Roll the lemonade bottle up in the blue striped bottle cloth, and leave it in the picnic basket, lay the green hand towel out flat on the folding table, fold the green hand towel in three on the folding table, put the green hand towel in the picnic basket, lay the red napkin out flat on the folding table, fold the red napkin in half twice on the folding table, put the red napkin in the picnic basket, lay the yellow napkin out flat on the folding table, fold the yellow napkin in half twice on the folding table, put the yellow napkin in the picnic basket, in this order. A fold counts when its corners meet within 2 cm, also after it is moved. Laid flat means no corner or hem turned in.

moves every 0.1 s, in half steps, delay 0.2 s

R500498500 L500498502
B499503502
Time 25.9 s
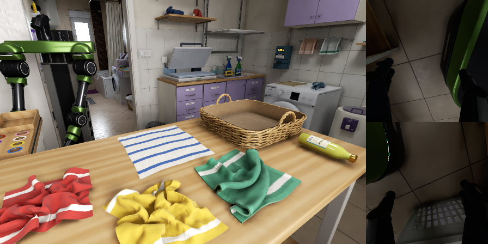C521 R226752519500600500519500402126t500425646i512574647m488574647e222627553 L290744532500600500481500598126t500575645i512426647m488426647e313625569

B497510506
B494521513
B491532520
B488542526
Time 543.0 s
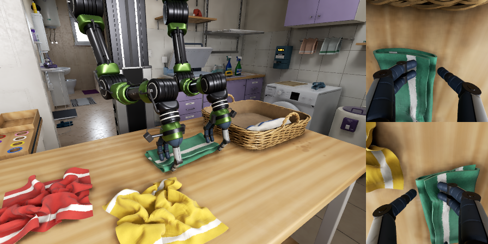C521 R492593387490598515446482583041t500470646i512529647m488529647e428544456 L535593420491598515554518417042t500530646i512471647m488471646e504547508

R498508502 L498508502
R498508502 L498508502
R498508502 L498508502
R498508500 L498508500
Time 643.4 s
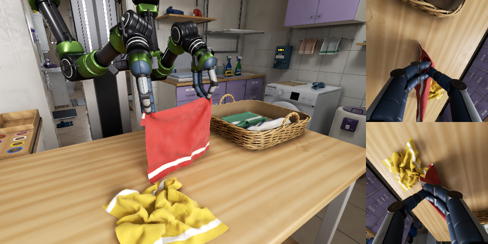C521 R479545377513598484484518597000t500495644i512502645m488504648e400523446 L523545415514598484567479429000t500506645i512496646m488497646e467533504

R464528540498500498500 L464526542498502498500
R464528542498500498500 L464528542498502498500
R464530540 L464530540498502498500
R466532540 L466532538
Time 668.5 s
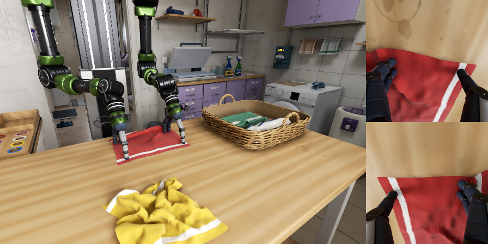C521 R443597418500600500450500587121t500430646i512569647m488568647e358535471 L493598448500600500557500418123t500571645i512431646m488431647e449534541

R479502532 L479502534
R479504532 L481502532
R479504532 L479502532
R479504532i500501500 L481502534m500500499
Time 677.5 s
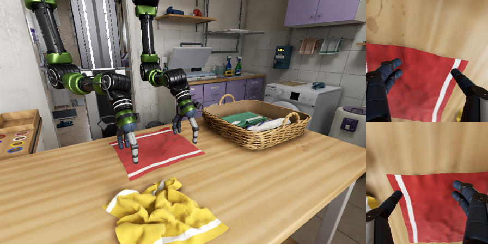C521 R457588396500600500444500583098t500441646i512557647m488557647e375534460 L506589432500600501562501421096t500557645i512443647m488444647e457535523

R486464523t500511500i500489500m500488500 L485464521t500488500i500511500m500512500
R484466523t500511500i500489500m500488500 L484466525500502500500t500488500i500512500m500512500
R482468525t500511500i500489500m500489500 L484468525t500490500i500512500m500511500
R478470528t500510500i500490500m500495500 L483470529500504500500t500495500i500505500m500505500
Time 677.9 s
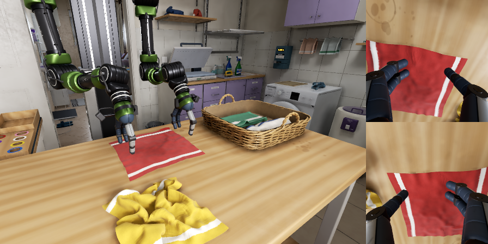C521 R455583399500600500444500583072t500454646i512544647m488542647e373534462 L504583435500600501562501421068t500542646i512456647m488458647e456536526

R477470530t500505500i500495500m500495500 L481470530t500497500i500505500m500504500
R475474533t500503499i500498499 L479472532500504500500t500497500
R475476531t500511497i500492498m500490498 L479474532t500491498i500507499m500507499
R482482523t500505499i500496499m500497499 L484482523t500497500i500502500m500502500
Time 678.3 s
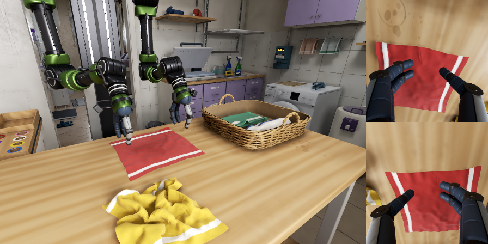C521 R452578403500600500444500583050t500466646i512533647m488533647e370535464 L501578439500600500561500420050t500534646i512465647m488467647e454535530

R488490514t500499500i500499500m500501500 L490490514t500502500i500501500m500499500
Lm500498500
Rt500496501i500502501
Lt500501500
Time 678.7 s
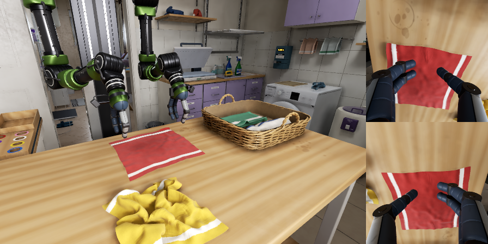C521 R449575407500600500444500583039t500472644i512529646m488528646e367535466 L499575442500600500560500420042t500529645i512469647m488471646e452535533

hold
L498498502
R498498502500500498500
hold
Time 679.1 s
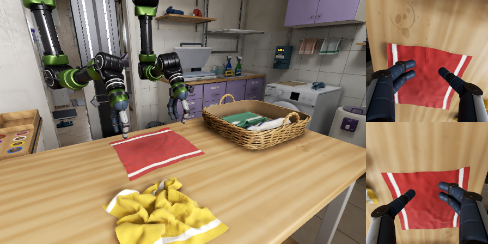C521 R449575407499600500444500583046t500468645i512531647m488531646e367535466 L499575442500600501560501420046t500532645i512469647m488469646e452535533

hold
hold
hold
hold
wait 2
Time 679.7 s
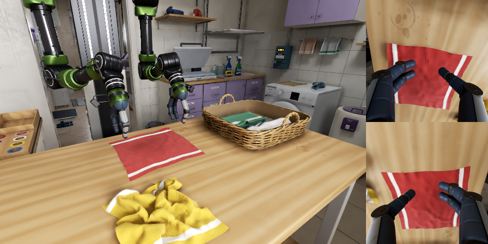C521 R449575408500600500444500583046t500468645i512531647m488531646e366535466 L499575443500600501560500420046t500532645i512469647m488469646e452535533

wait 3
R498514500 L500514500500502500500
R500528498502500502500 L504528497
R502542498 L505540495
R504544497 L505544495500502502500
R504546497 L505546495
R502546498 L505546495
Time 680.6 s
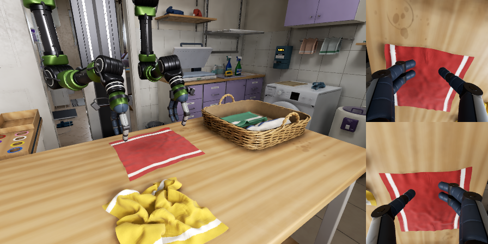C521 R449578407500600501444499583046t500468645i512531647m488531646e366535466 L499578442500600501559501419046t500532645i512469647m488469646e452535533

R502546498500500500500 L505546495502502500500
R502544498 L505544495
R502532498502500500500 L504532497
L502518500500500500500
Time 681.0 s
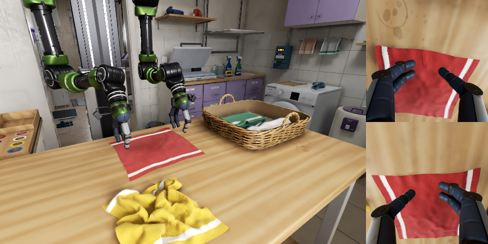C521 R449586407499600501444498583046t500468645i512531647m488531646e367535466 L500586441499600501558502419046t500532645i512469647m488469646e453535532

hold
hold
hold
L487500518496500499500
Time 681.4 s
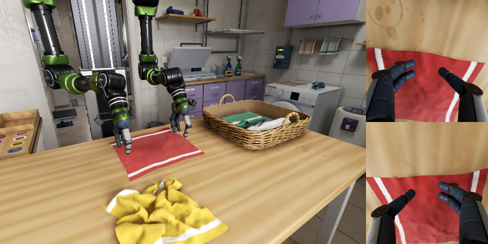C521 R450590406499600502444498583046t500468645i512531647m488531646e367535466 L501590441499600502558502419046t500532645i512469647m488469646e453535531

L477502534493500495500
L467504546491500493500
L466504550488500492500
L467506548488500492500
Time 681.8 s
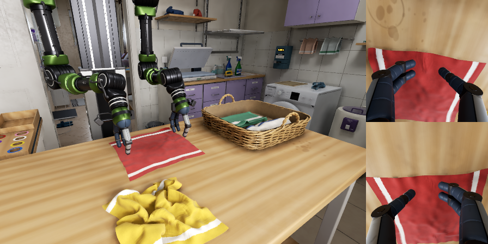C521 R450590406499600502444498583046t500468645i512531647m488531646e367535466 L500590442500600500558501419046t500532645i512469647m488469646e451535534

L471508545488500492500
L472510541491500493500
L476512538
L478514536
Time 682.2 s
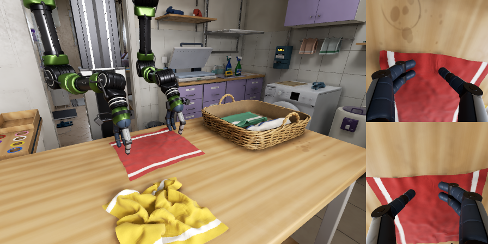C521 R450590406499600502444498583046t500468645i512531647m488531646e367535466 L495591450504600494558493419046t500532645i512469647m488469646e447533546

L479514534
L479514532
L481512530
L482510527
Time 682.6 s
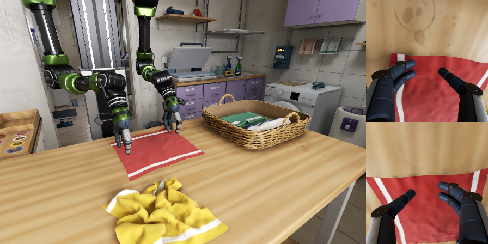C521 R450590406499600502444498583046t500468645i512531647m488531646e367535466 L492593455506600492558490419046t500532645i512469647m488469646e444530553

L484506523
L485502521
L487500518
L488500516
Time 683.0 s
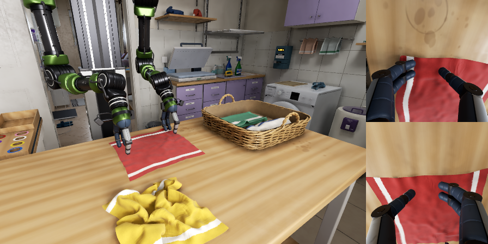C521 R450590406499600502444498583046t500468645i512531647m488531646e367535466 L489595460506600492558490419046t500532645i512469647m488469646e443529557

L490500516
L490500516
L488500516
L488500516
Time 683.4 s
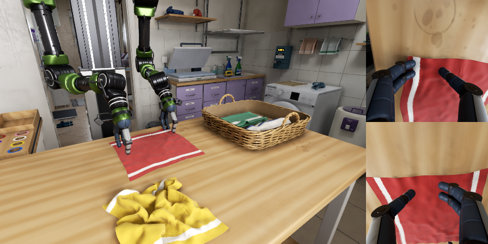C521 R450590406499600502444498583046t500468645i512531647m488531646e367535466 L487595462506600492558490419046t500532645i512469647m488469646e442528560

L488500516
L492500513
hold
hold
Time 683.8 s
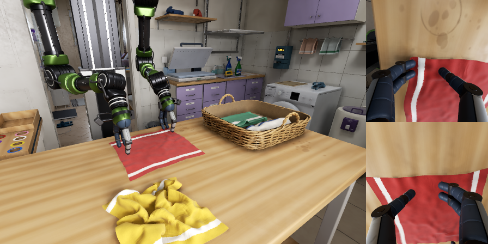C521 R450590406499600502444498583046t500468645i512531647m488531646e367535466 L486596464506600492558490419046t500532645i512469647m488469646e442527562

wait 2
L498500500
L498502500
L498504502
L498506502
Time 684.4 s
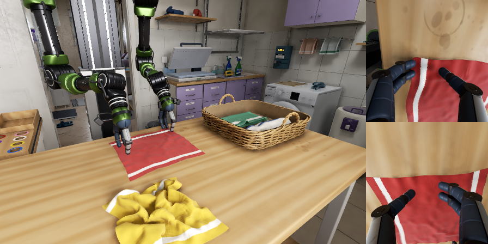C521 R450590406499600502444498583046t500468645i512531647m488531646e367535466 L485596465506600492558490419046t500532645i512469647m488469646e441526563

L498506502
L498506502
L498506502
L498508502
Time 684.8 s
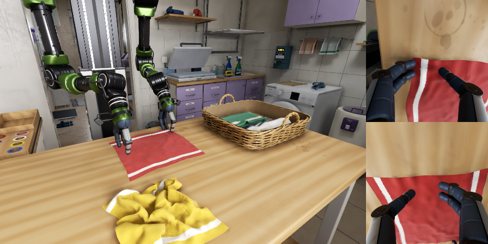C521 R450590406499600502444498583046t500468645i512531647m488531646e367535466 L485596465506600492558490419046t500532645i512469647m488469646e441526563

L498498500
Lm500499501
Li500498501m500498501
hold
Lm500499500
L498500502
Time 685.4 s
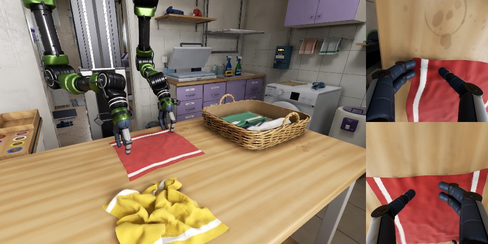C521 R450590406499600502444498583046t500468645i512531647m488531646e367535466 L485596465506600492558490419046t500532645i512469647m488469647e442526563

L498498502
L498492502i500499500
L498484500
L498480500
L500476500i500501500
L500476500m500501500
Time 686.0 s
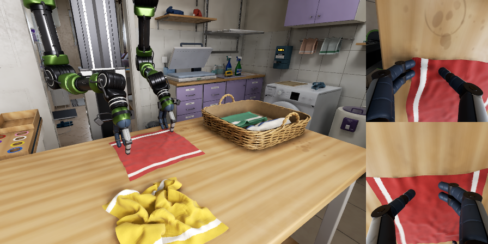C521 R450590406499600502444498583046t500468645i512531647m488531646e367535466 L485596465506600492558490419047t500532645i512468647m488468647e441526564

L503474495502502502500
L508472487
L513472480505502503500
L516470473505500503500
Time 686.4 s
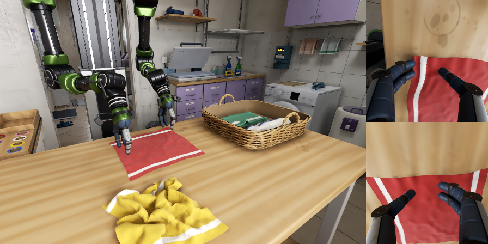C521 R450590406499600502444498583046t500468645i512531647m488531646e367535466 L485592465506600492558490419046t500532645i512469647m488469647e441526564

L516474473505500503500
L511480480
hold
hold
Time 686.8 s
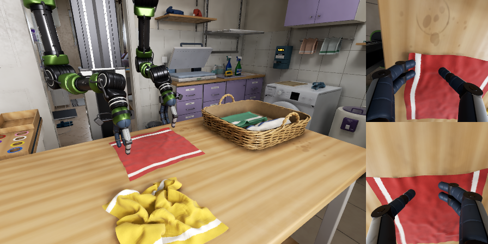C521 R450590406499600502444498583046t500468645i512531647m488531646e367535466 L488588461504600494558493418046t500532645i512469647m488469647e442528558

hold
hold
hold
L512502484502500500500
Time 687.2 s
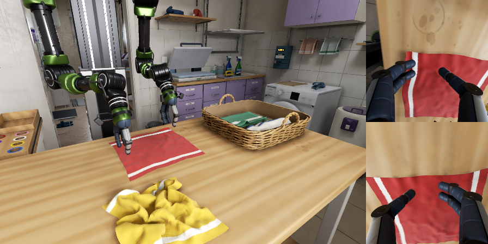C521 R450590406499600502444498583046t500468645i512531647m488531646e367535466 L488586460503600495558494418046t500532645i512469647m488469647e443529557

L523502466502500502500
R498500502 L531504452
R498502502 L532504448502500502500
R498504502 L532508450504500501500
